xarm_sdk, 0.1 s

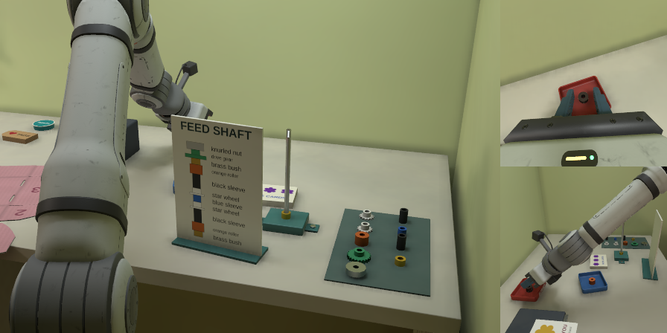R 724 350 45, 77 3 -64, 4 -100 0, 36. Camera -267 -440 483, 77 51 -38, 56 -83 0
arm.set_servo_cartesian([723.9, 349.6, 45.1, -179.9, -50.3, 2.1])
arm.set_gripper_position(279)

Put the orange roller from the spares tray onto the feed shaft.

arm.set_servo_cartesian([686.7, 328.8, 59.9, -180.2, -49.8, -7.2])
